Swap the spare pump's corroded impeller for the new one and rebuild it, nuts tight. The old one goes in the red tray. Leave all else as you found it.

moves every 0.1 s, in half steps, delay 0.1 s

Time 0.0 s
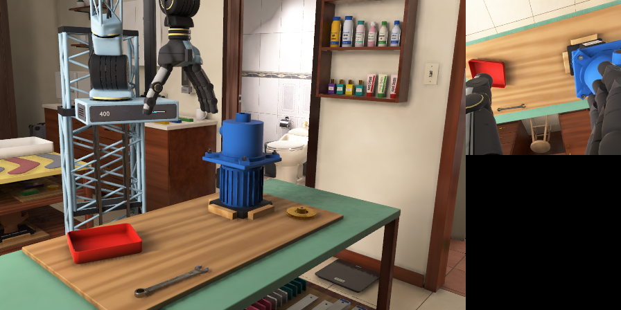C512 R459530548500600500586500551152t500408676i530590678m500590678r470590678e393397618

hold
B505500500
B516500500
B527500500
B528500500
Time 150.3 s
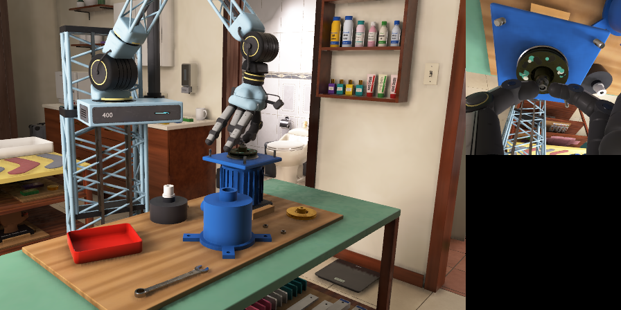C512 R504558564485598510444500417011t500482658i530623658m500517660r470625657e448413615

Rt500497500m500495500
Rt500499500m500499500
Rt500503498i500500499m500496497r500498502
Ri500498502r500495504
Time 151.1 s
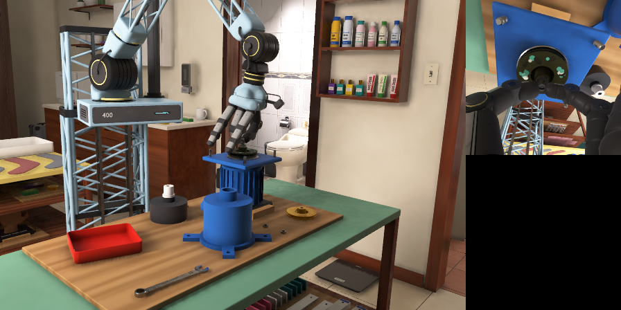C512 R504557564485598509448500414006t500482657i530619662m500512659r470619661e448413615

R500498500500480500500t500503499i500494504
R500498500500484500500t500504499i500493505m500495498
R500498500500488500500i500493505m500494497
R500496500t500505498i500494504m500493497r500499501
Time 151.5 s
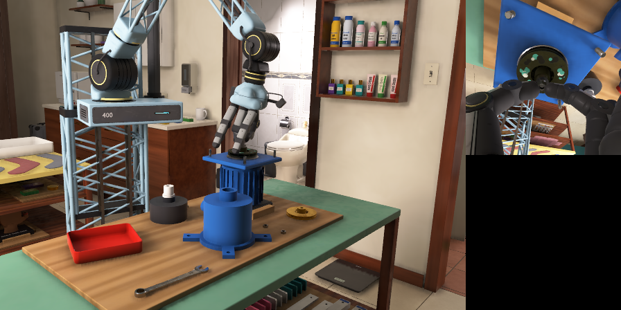C512 R504557564484598507460500408006t500483658i530613666m500512660r470614666e448413615

Rt500506497i500494504m500492496r500498501
R500494500i500494504m500491495
R500492500t500507497i500494503m500490495
R500488500i500495503m500489494r500495503
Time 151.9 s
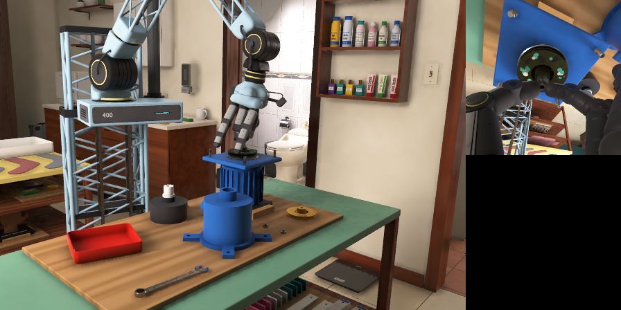C512 R504556563484598507461500408005t500483658i530606670m500512660r470611667e447412615

R500484500t500508496i500495503r500493505
R500482500i500495503m500487493r500492505
R500482500t500509495i500494503r500493504
R500486500
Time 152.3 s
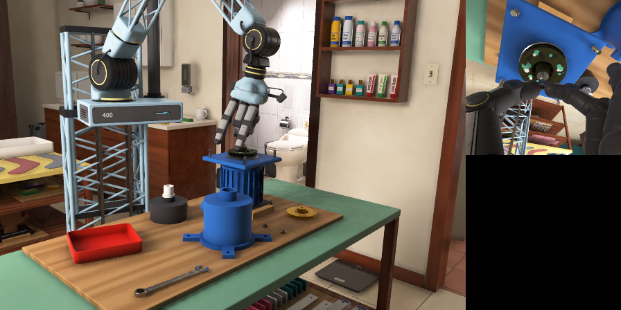C512 R504553564484598507461500408005t500483658i530600674m500512660r470605672e446411616

R500490500i500496502r500496502
R500494500r500496502
hold
hold
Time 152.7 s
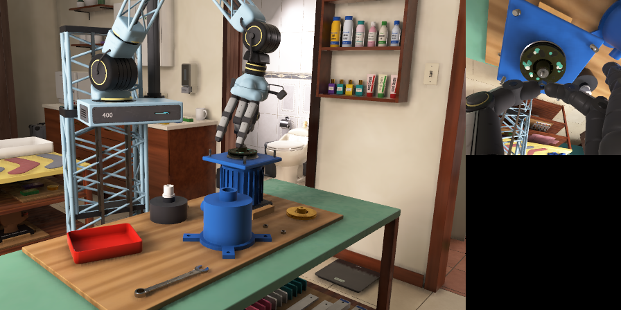C512 R504551564484598507461500408005t500483658i530596676m500512660r470600674e445410617

Ri500499500r500497501
R495500496500502500500t500508495m500488493
R471504474498514501500t500507496m500490494r500497501
R445506449498530501500t500506497m500491496
R426510431498540501500m500492496
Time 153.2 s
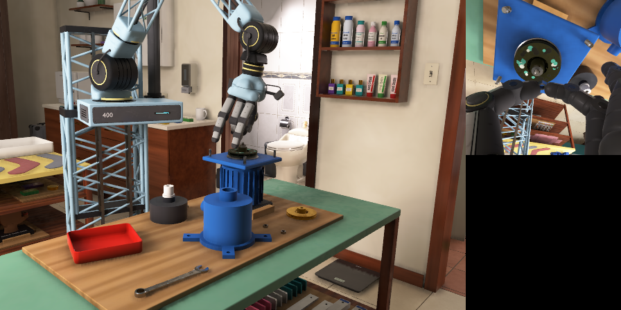C512 R500551560484598507455499411005t500483658i530594676m500512660r470595676e445410616

R420512425496542501500t500505497m500493496r500499500
R420518430495542504500m500493496
R421522434497544502500
R423532437497544502500m500494497r500501500
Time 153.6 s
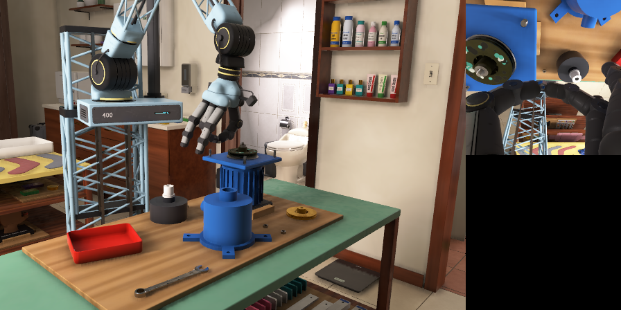C512 R484555546485598510430497429005t500483658i530595676m500512661r470594676e441411610

R426540440495544504500t500504498i500501500
R431550447495542504500i500502499r500502499
R434558452497542502500i500502499r500502499
R435570459498542504500
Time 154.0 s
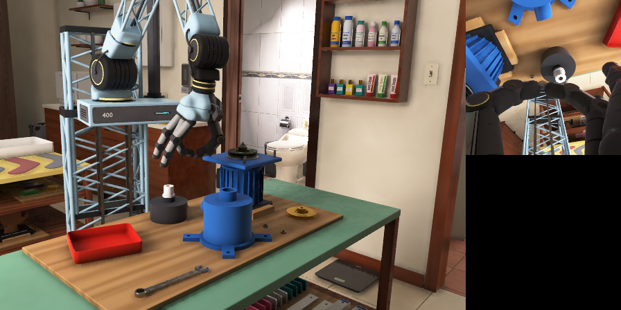C512 R469564534487598512411494454005t500483659i530596676m500512661r470596676e441415603

R438578464498542504500i500502499r500502499
R442586469496544505500i500502499r500502499
R441588471496544505500i500502499
R443590473498542504500r500502499e504552442
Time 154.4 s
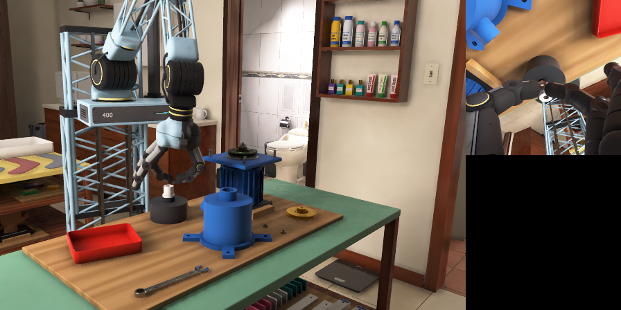C512 R456581527488598515402490484005t500483659i530598675m500512661r470598675e443424592

R447586475497540502500m500495497e497554440
R453578477497534502500
R461568481498528501500
R473556488500520503500
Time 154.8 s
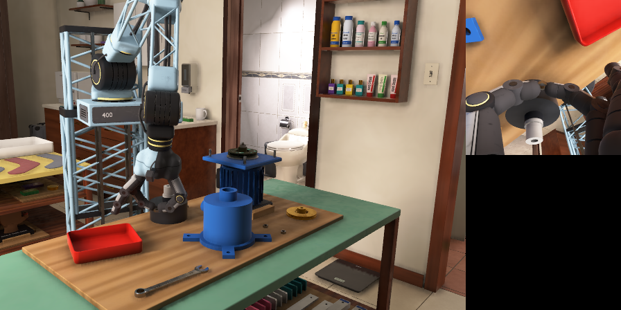C512 R445598522490598517401488511005t500483659i530598674m500512661r470599674e444435580

R481544492498514501500
R492530496
R497518500500502500500
R500508500
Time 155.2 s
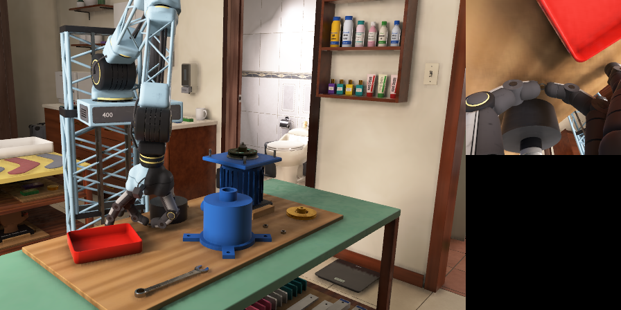C512 R442606520491598518403488520005t500483659i530598674m500512661r470599674e444442574

hold
R500500500
hold
hold
hold
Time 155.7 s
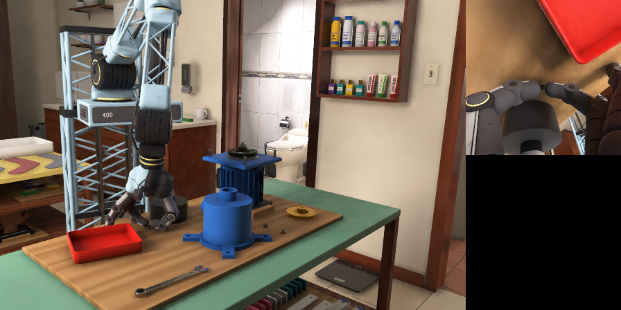C512 R442607520491598518403487520005t500483659i530599674m500512661r470599674e444443573

Rt500502499m500497499
R500498500t500500501m500499500
Rt500499500m500501500
R500494500
R500484500t500498500m500502500
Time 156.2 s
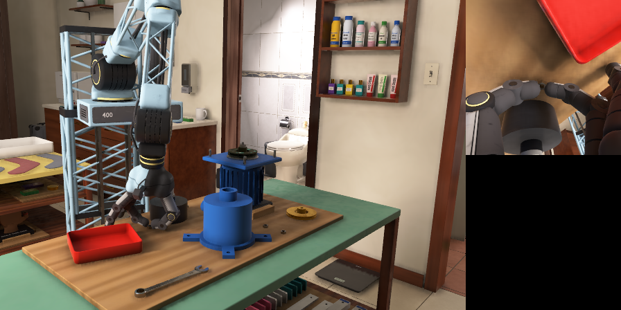C512 R442607520491598518403487520005t500483659i530599674m500512661r470599674e444443574

R504468502500498500500t500496500i500511494m500505500r500511494
R520444510497490500500t500493499i500518489m500508499r500516491
R538426521497482500500t500491499i500519488m500510499r500516490
R556418535496472498500t500490499i500514490m500510499r500515489
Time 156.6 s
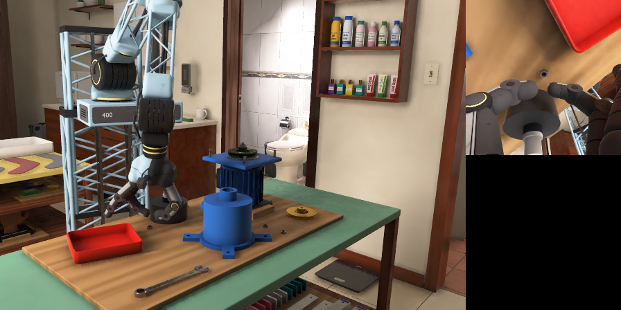C512 R445598521491598516402488516015t500479658i530611667m500518660r470611668e444438577

R568418544496466498500t500494500i500510493r500511491
R571420549496464498500i500506495
R574420550496464498500r500504496
R571422549496464498500i500501499r500502498
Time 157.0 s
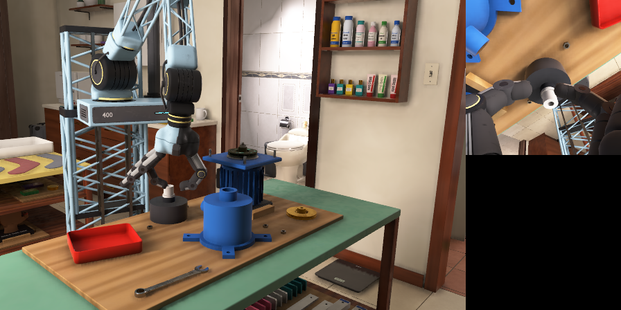C512 R459581530489599511401490492031t500472658i530623659m500526660r470623658e446425593

R571422549496464498500i500504497
R570422550495464496500
R573422551496464495500i500502498
R571422549498464497500
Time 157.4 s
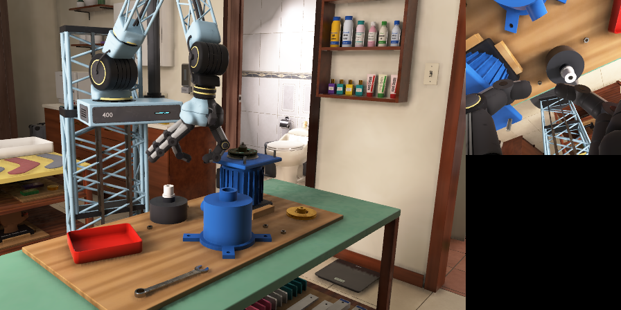C512 R474565540489599504406491467031t500471658i530624657m500526660r470624657e445414608

R571428549498464497500
R573442555498464494500
R574460559498464494500
R573484561498464494500e496490525
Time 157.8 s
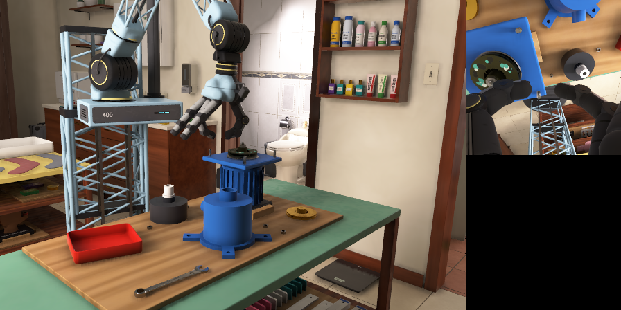C512 R489551551492600499418493443031t500471658i530625657m500526660r470624657e441406620

R571500562499466496500e503496518
R553508548499474496500
R535510534499482496500
R516508518
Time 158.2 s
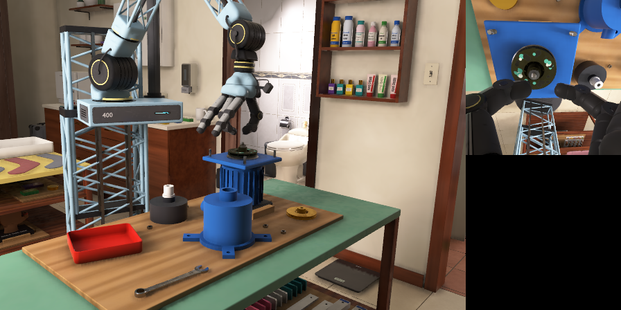C512 R502551562495600496432494427031t500471658i530624657m500526660r470624657e442405625

hold
R499500498
hold
hold
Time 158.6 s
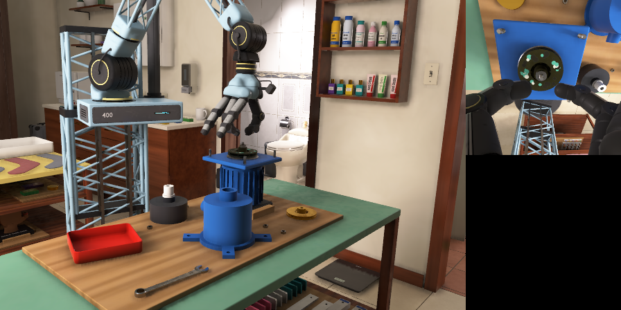C512 R503552564496600496433495426031t500471658i530624657m500526660r470624657e442405625

hold
R500510500
R500520500
R500530500
R500532500
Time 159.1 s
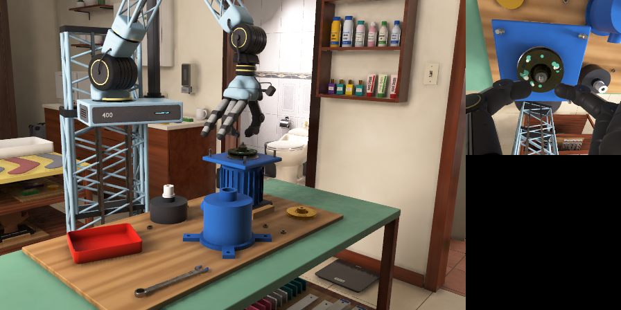C512 R503554564496600496433495426031t500471658i530624657m500526660r470624657e443406624

R500528500
R500520500
R500510500
hold
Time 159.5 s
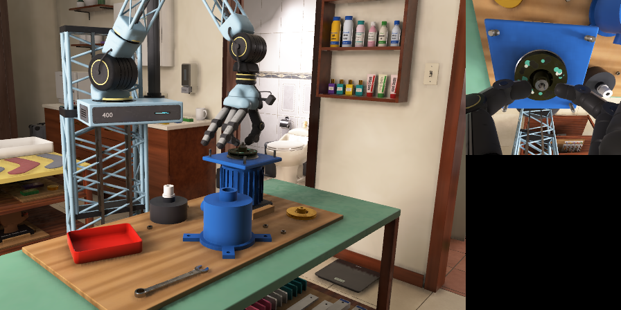C512 R504559564496600496433495426031t500471658i530624657m500526660r470624657e446408623

hold
Rt500502500m500499501
Rt500505500m500495501
Rt500505500m500495500
Rt500504500m500495500
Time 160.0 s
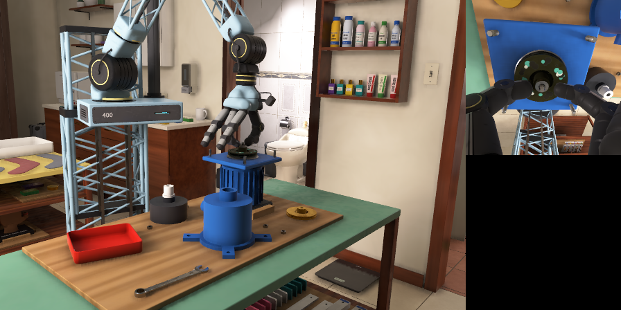C512 R504560564496600496433495426027t500474658i530624657m500524661r470624657e446408622

Rt500503500m500494500
Rt500503500m500495500
Rt500503500m500495500
Rt500504500m500495500
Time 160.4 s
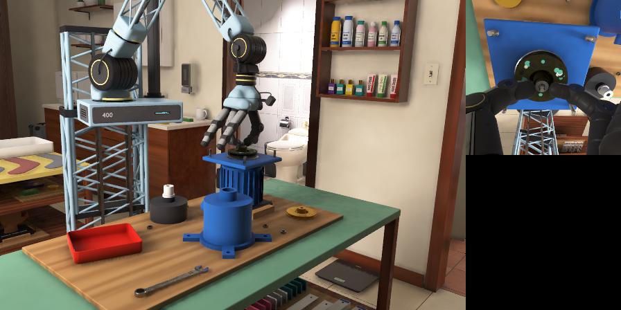C512 R504560564496600496433495426017t500477658i530624657m500518660r470624657e446408622

Rt500504500m500495500
Rt500504500m500495500
Rt500501498i500499501m500497498r500499501
Rt500502497i500494505m500495496r500496504
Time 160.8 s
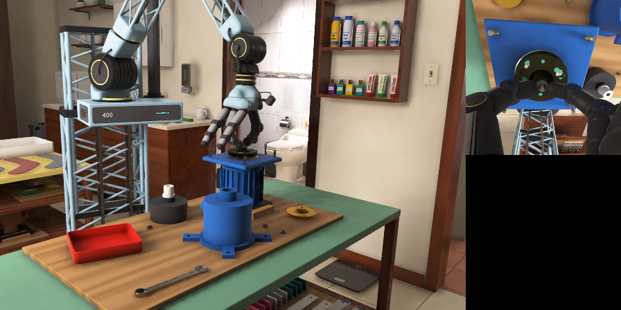C512 R504559564497600496433495426012t500479659i530624657m500515661r470624657e446408623

Ri500493506r500493506
R500498500t500504498i500493506m500493497r500492506
R500494500t500505498i500492506r500492506
R500486500i500492506r500492506
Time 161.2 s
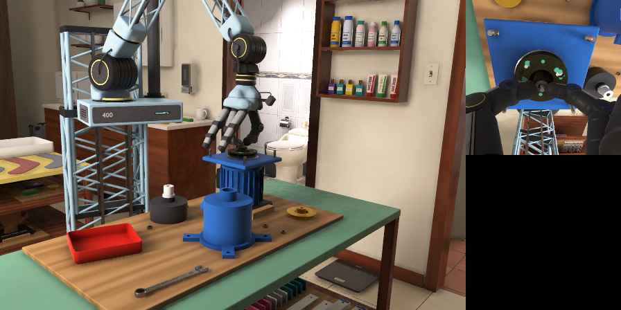C512 R504559564496600496433495426012t500479658i530618663m500515660r470617663e446408623

R500482500i500492506r500492505
R500478500i500492505r500492505
R498478501i500492505r500492505
R498478501501500502500r500492505
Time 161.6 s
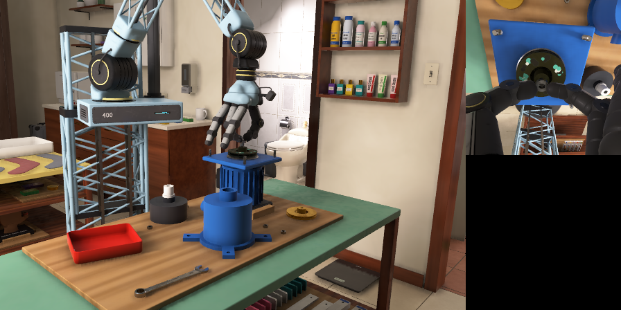C512 R504556564497600496433495426012t500479658i530608670m500515661r470608669e444407624

R499480498i500494503r500492505
R500488497i500495503r500491504
hold
Rt500504498i500496502m500492496r500495502
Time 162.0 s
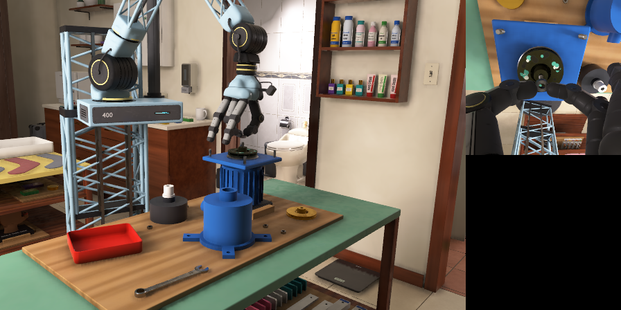C512 R503552564496600496433495426012t500479658i530601674m500515661r470598675e443406625

hold
R503500498500496500500
R522506483500484500500
R545514464498472501500i500498501
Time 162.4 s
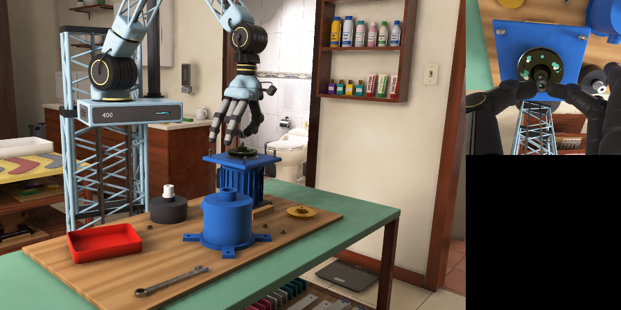C512 R504552563496600496435495424012t500479658i530598675m500515661r470595676e443406625

R561530445498464501500
R567542433497462500500
R565546427497462500500
R568546427497462500500
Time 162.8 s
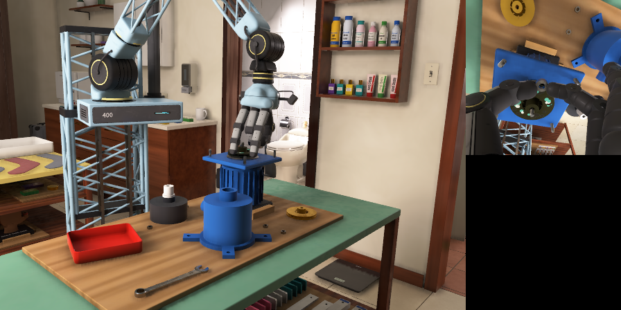C512 R517559551496600494457493410012t500479658i530596676m500515661r470595676e451414616

R566548431496462498500
R561552435496462498500
R553556443496462498500
R548564457496464498500
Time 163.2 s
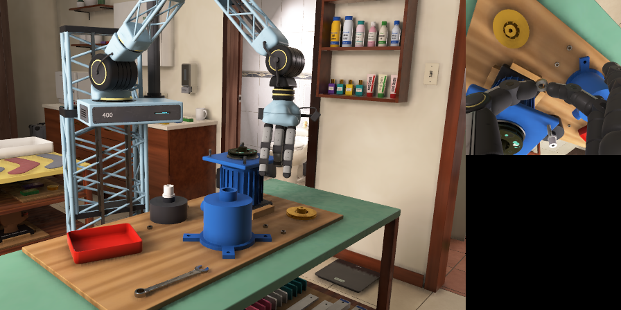C512 R530569537497600492483492402012t500479658i530596676m500515661r470595676e460428604

R537572470496464498500
R530578483496464498500
R519582496496464498500
R512586506496466498500
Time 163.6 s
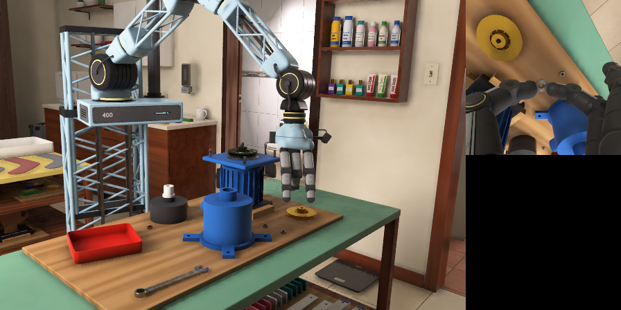C512 R537585531500600490509490401012t500479658i530596676m500515661r470595676e466442595

R502582513498472497500e509538476
R499574518498476497500e507532480
R496560515498484497500
R497546512499490498500
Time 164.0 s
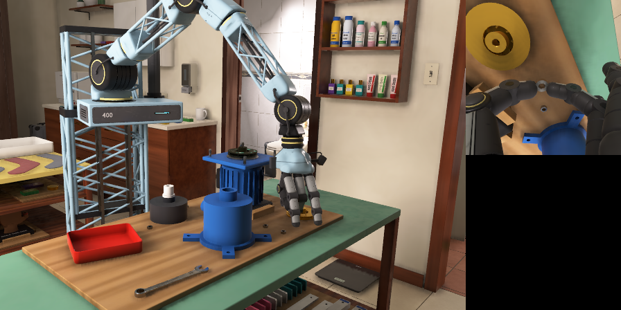C512 R538601534503599489528488405012t500479658i530596676m500515661r470595676e469450590

R499532506
R498520501500498500500
R500508500
hold
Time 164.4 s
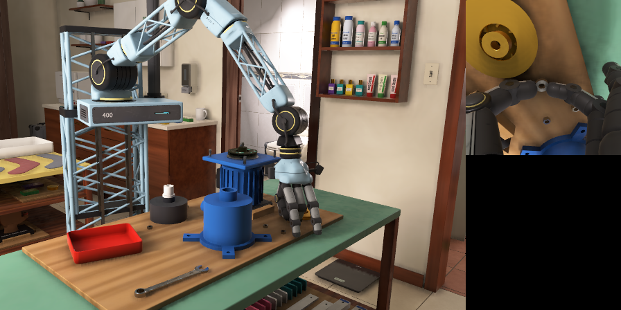C512 R538607535504599489531488406012t500479658i530596676m500515661r470595676e470454589

hold
Rt500502499m500496498
R500498500t500501500m500499500
Rt500499500m500501500
R500494500
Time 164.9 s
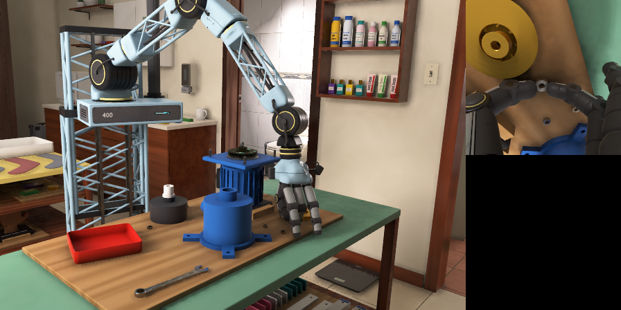C512 R538607535504599489531488406012t500479658i530596676m500515661r470595676e470454589

R502484499500498500500t500498500m500502500
R505468496500496500500t500497500i500509495m500505500r500510495
R514442489503484500500t500494500i500517490m500508500r500519489
R524420479507470502500t500491500m500510499r500520488
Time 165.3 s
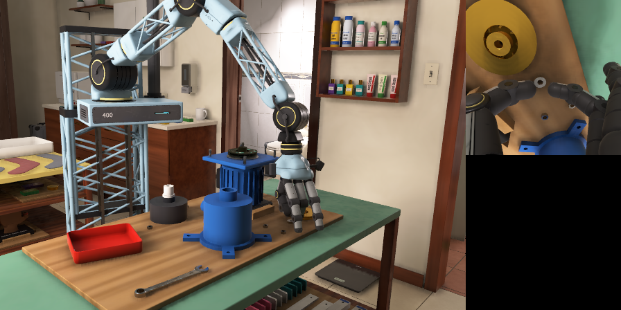C512 R539603535504599489533488407017t500477658i530600674m500518661r470599674e469452589

R525410476508462504500t500491500i500516489m500510500r500519487
R519408486509462506500t500494500i500514489m500507500r500513490
R504408502508466504500t500498500i500511491m500504500r500508494
R485410514505472504500i500507494r500505496
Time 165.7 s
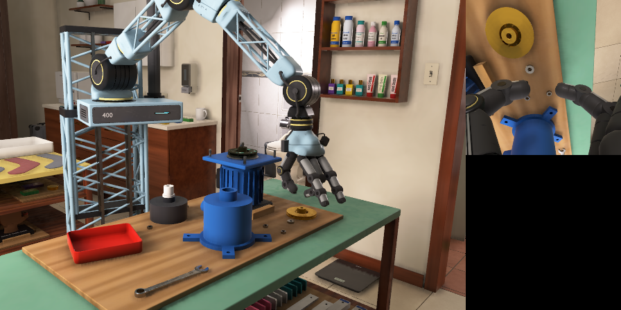C512 R543584531503600495557494418036t500469658i530619661m500528661r470621660e463448586

R464416529505480504500i500504497r500503498
R452418543504484502500
R441420551504488502500
R436418555502490503500e436420535
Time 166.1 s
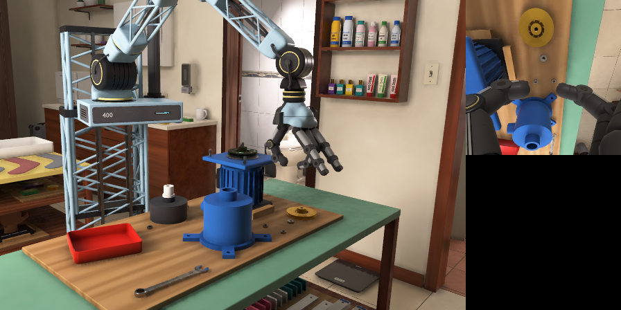C512 R536567538502600498569497427036t500469658i530625656m500529660r470625657e453435588

R435424556502492503500
R433432557502492503500
R430450557502494503500
R429472558502496503500
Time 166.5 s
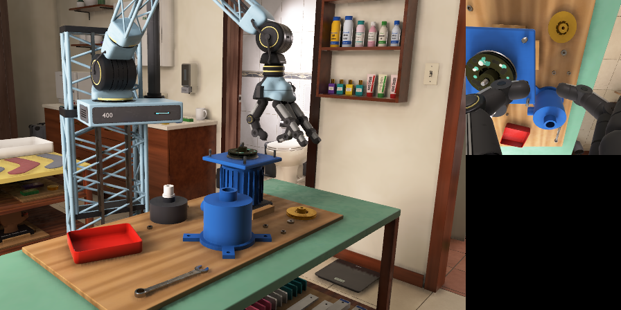C512 R522551550501600499573498432036t500469658i530625657m500529660r470625657e440418597

R426500555504498502500
R428518554
R444524539
R465520526501500502500
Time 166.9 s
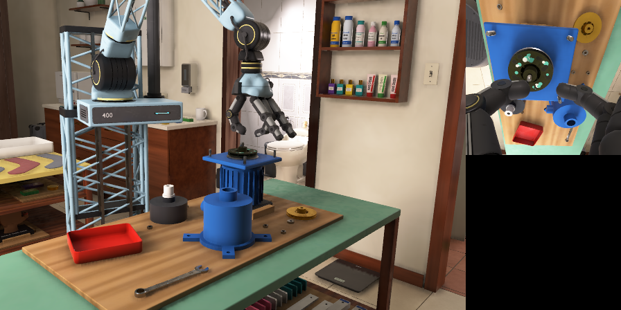C512 R508552562501600500574499433036t500469658i530625657m500529660r470625657e430408605

R484512512
R494506505
hold
hold
R499506498
